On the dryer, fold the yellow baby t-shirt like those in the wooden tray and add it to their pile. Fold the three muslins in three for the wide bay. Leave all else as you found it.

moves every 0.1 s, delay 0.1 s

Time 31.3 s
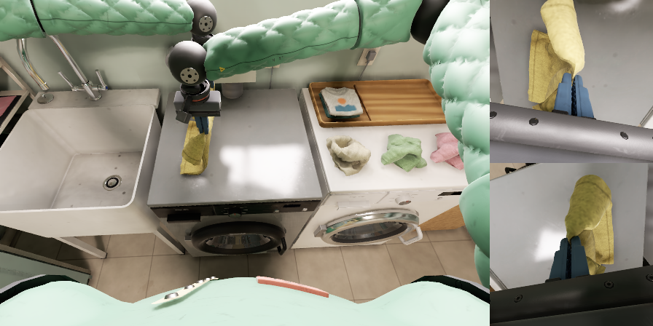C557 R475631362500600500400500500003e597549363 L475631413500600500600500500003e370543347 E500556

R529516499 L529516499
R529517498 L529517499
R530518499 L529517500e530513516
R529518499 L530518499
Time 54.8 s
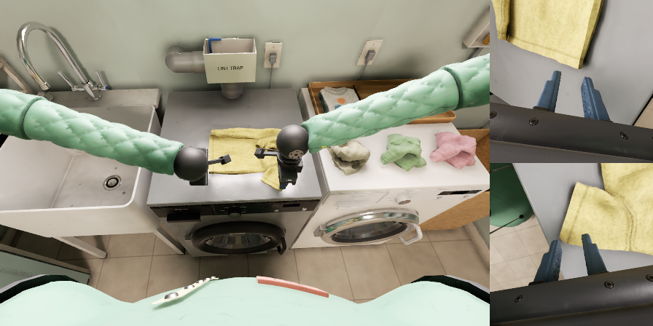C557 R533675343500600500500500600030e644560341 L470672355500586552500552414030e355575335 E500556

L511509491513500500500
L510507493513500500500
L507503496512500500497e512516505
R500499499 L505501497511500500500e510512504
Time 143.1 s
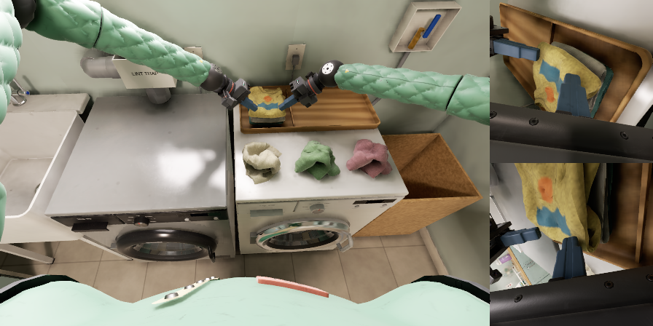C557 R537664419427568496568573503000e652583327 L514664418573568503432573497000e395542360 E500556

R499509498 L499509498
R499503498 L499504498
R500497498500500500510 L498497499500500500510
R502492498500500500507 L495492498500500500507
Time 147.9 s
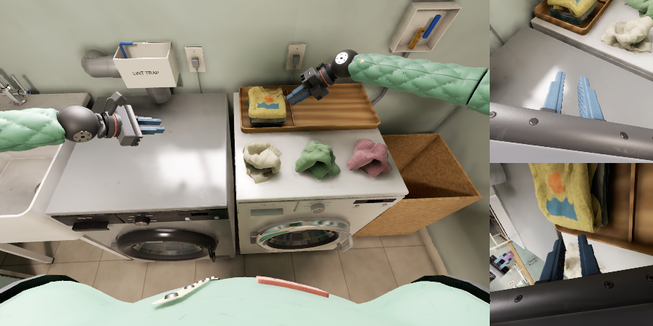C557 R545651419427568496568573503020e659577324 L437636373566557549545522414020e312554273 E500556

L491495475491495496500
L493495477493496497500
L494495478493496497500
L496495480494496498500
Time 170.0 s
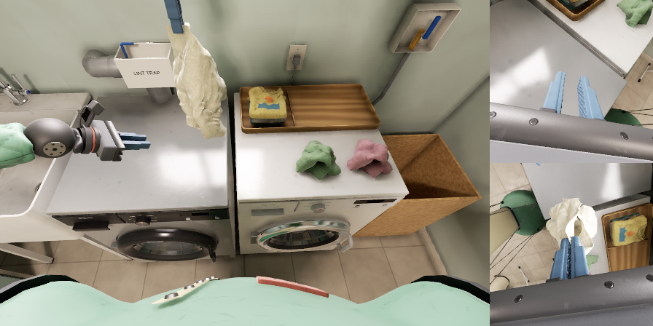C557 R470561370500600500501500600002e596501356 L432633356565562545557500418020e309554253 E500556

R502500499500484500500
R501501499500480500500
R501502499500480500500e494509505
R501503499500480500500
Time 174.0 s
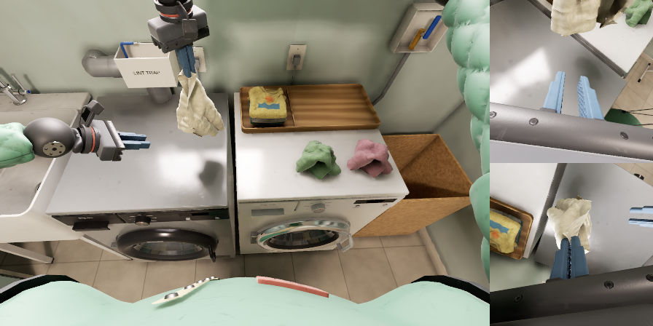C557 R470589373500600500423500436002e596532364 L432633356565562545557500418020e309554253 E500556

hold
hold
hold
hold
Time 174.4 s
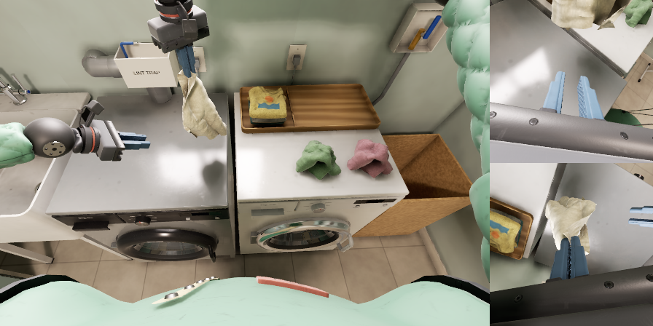C557 R470589373500600500423500436002e596532364 L432633356565562545557500418020e309554253 E500556

hold
hold
hold
hold
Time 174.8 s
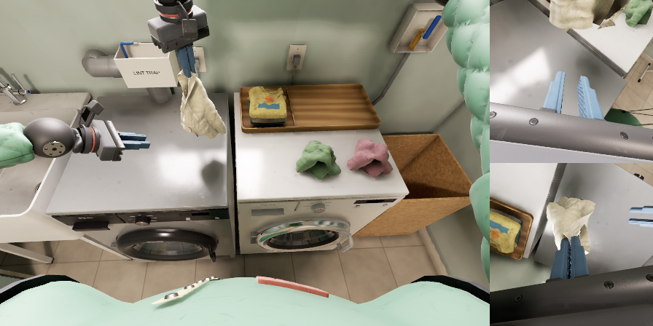C557 R470589373500600500423500436002e596532364 L432633356565562545557500418020e309554253 E500556

hold
hold
hold
hold
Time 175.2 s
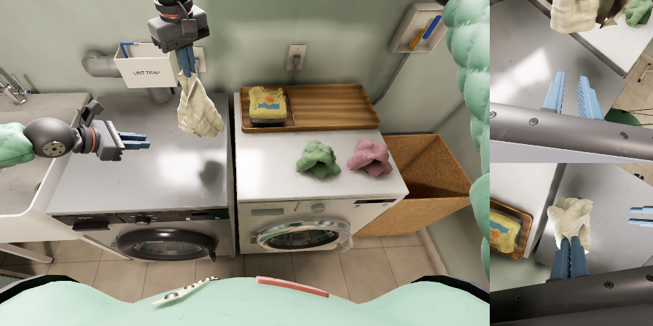C557 R470589373500600500423500436002e596532364 L432633356565562545557500418020e309554253 E500556

hold
hold
hold
hold
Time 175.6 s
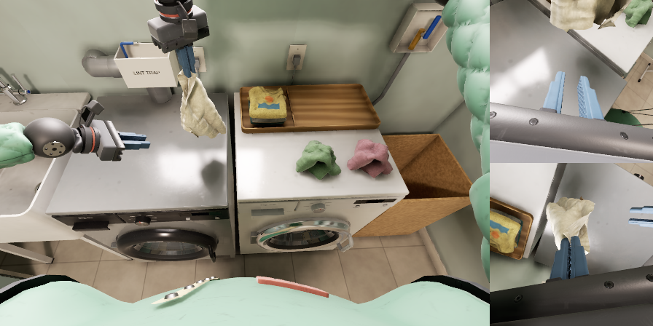C557 R470589373500600500423500436002e596532364 L432633356565562545557500418020e309554253 E500556

hold
hold
hold
hold
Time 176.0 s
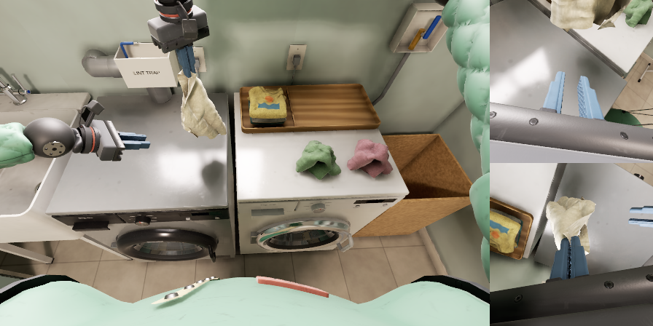C557 R470589373500600500423500436002e596532364 L432633356565562545557500418020e309554253 E500556

hold
hold
hold
hold
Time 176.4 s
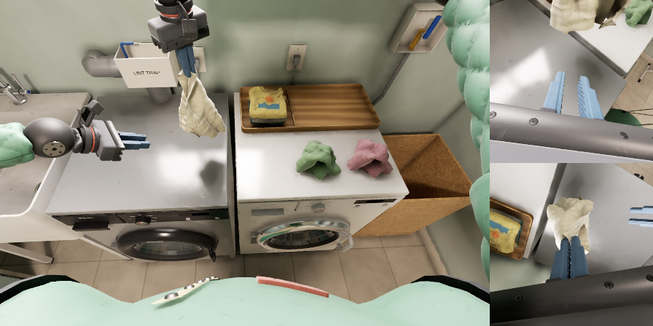C557 R470589373500600500423500436002e596532364 L432633356565562545557500418020e309554253 E500556

hold
R501499499500507500500 L503498499497498498503
R501499499500515500500 L505498500493496496506
R501498499500518500500 L508497502491495496500
R502498499501519501500 L510496504491495496500
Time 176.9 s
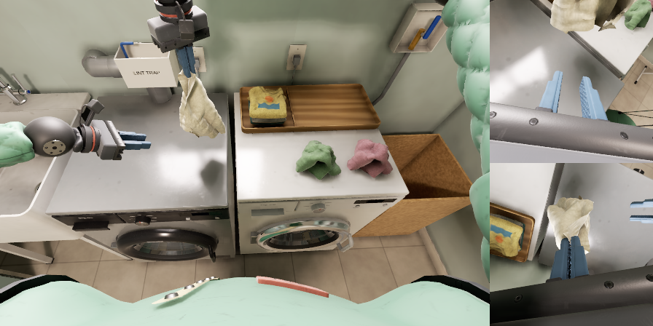C557 R470589373500600500417500444002e596532364 L432633357565562544559495420026e309554254 E500556

R502498499501519501500 L513495505492494496500
R502499498500519500500 L514495505492494497505
R501498498500519500500e494497501 L516494506491495497500
R500498499500518500500 L516494507492495496503
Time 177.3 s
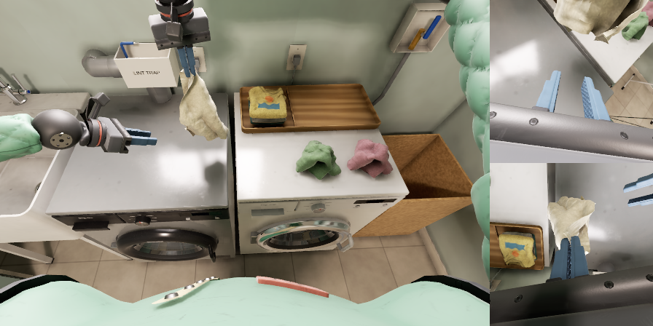C557 R470589373500600500405500469002e596531363 L437632359565564541565482426031e310554260 E500556

R500498499500518500500 L517494508492495496500
R501499498500519500500 L518494508492495496503
R502498498500519501500 L518493508492495496500
R502498499500518501500 L517494507491494496500
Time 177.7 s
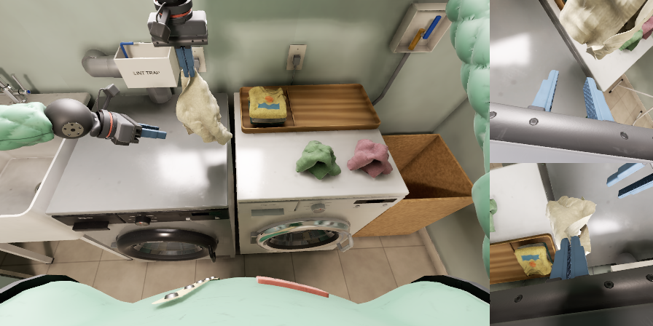C557 R470589372500600500400500499002e596529363 L444630363566565537569467435037e313554271 E500556

R502498499500518500500 L516494506491494496500
R501499498500519500500 L515494506492495496505
R501499498500519500500 L513495505492495496500
R501499499500518500500e494498501 L511496503492495496503
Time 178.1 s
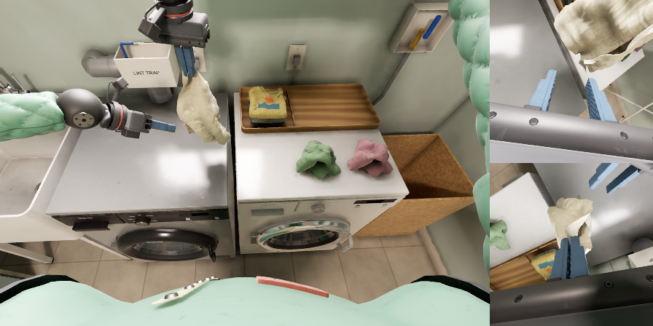C557 R470589372500600500403500523002e596529363 L449628366567566535571457444042e314554277 E500556

R501498499500518500500 L508496502492495497500
R501498498500517500500 L506497500492495497500
R501498498500511500500 L504498499495497498500
hold
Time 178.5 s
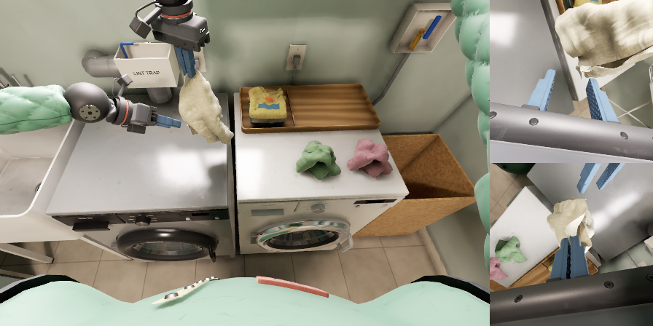C557 R470589372500600500413500549002e596527362 L452627367568566531573446457045e316553281 E500556

hold
hold
hold
hold
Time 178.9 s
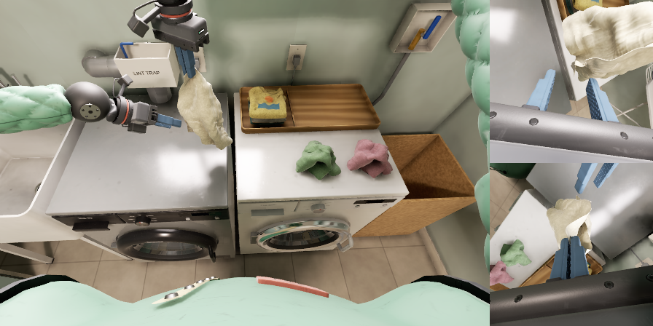C557 R470589372500600500413500550002e596527362 L452627367568566531572446457045e316553281 E500556

hold
R501498499501501500500
hold
hold
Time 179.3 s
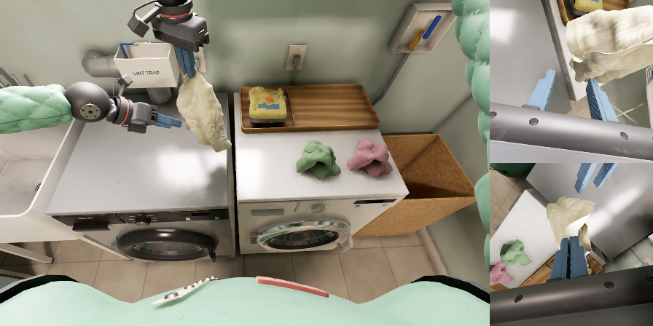C557 R470589372500600500414500550002e596527362 L452627367568566531572446457045e316553281 E500556

hold
hold
hold
hold
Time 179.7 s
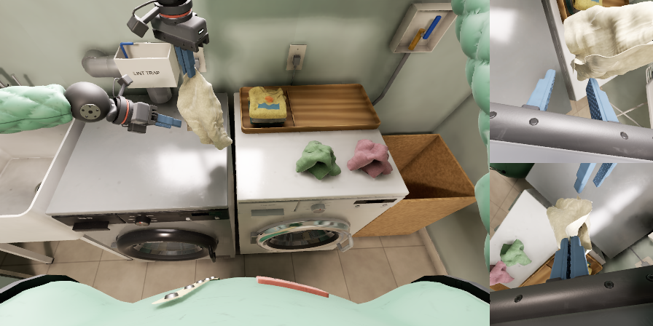C557 R470589372500600500414500551002e596526362 L452627367568566531572446457045e316553281 E500556

hold
hold
hold
hold
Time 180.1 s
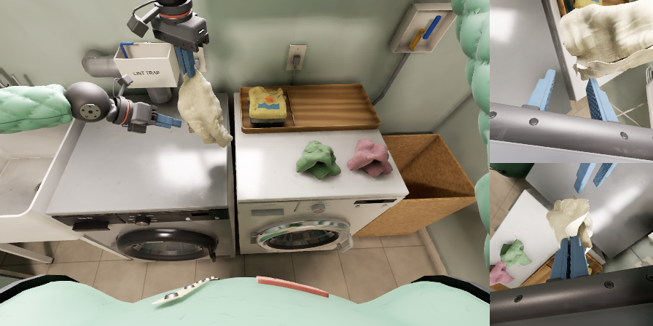C557 R470589372500600500414500551002e596526362 L452627367568566531572446457045e316553281 E500556

hold
L504500499500500500496
L506503500500500500491
L508506501
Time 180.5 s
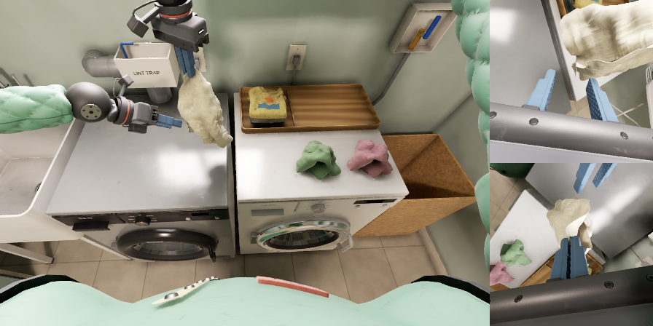C557 R470589372500600500414500551002e596526362 L453628367568566531572446457039e316554282 E500556

L510508501500500500496
L511509501e509503519
L511509502e508501519
L510507502
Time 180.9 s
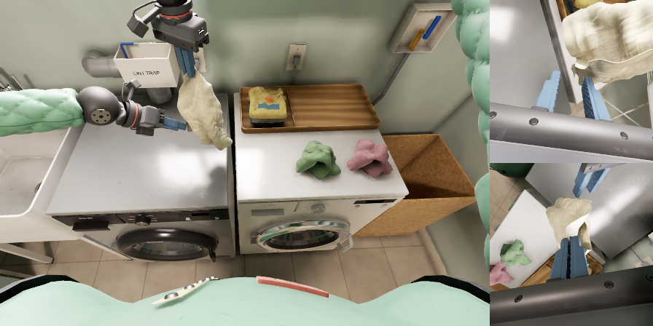C557 R470589372500600500414500551002e596527362 L456632368568566531572446457032e318555286 E500556

L510507501
L509506502
L509506502
L509506502
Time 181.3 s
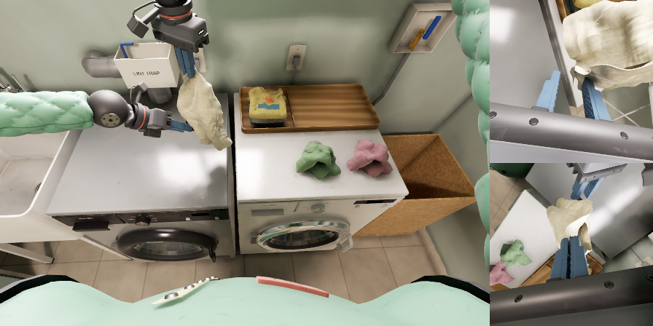C557 R470589372500600500414500551002e595526362 L459635370568566531572446457032e320556291 E500556

L508505501
L506503501
L505501500
hold
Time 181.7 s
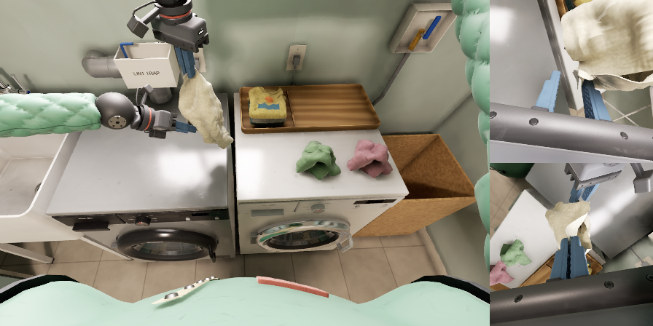C557 R469589372500600500414500551002e595526362 L462637371568566531572446457032e322558295 E500556

hold
hold
hold
hold
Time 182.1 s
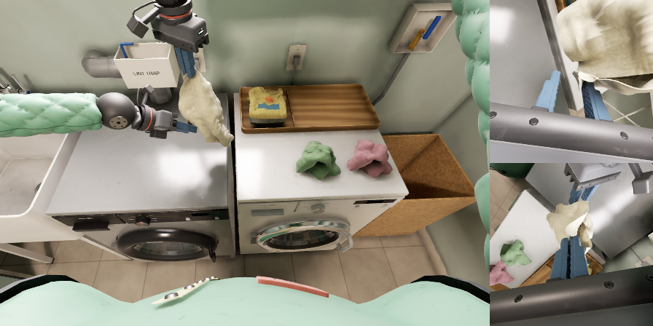C557 R469589372500600500414500551002e595526362 L462637371568566531572446457032e322558295 E500556

L502499499500500500492
hold
L502499498
hold
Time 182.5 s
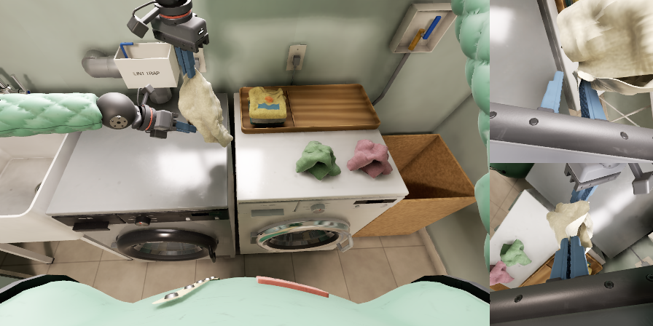C557 R469589372500600500414500551002e595526362 L462638371568566531572446457024e322558295 E500556

L502498498500500500492
L503498498
L504498497500500500493
L504497497
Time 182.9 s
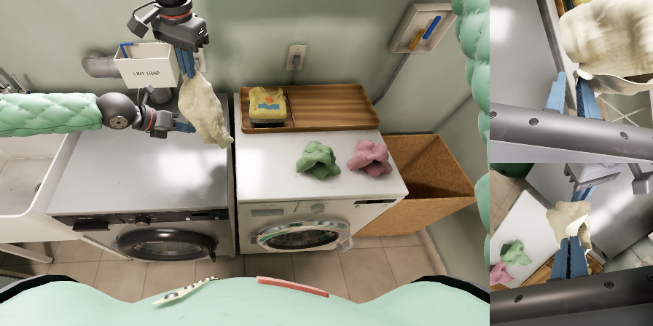C557 R469589372500600500414500551002e595526362 L463637371568566531572446457008e322558295 E500556

hold
hold
L502499498500500501492
hold
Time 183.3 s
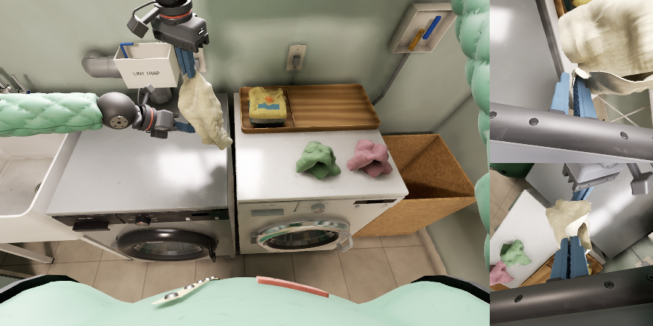C557 R469589372500600500414500551002e595526362 L463637371568566531572446457002e322558295 E500556

L503498498
hold
hold
hold
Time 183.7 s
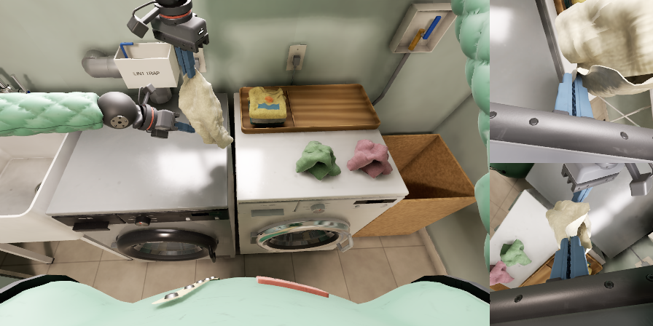C557 R469589372500600500414500551002e595526362 L463637371568567531572446457002e322558295 E500556

hold
hold
hold
R501499498500504500500 L499499498501504503500
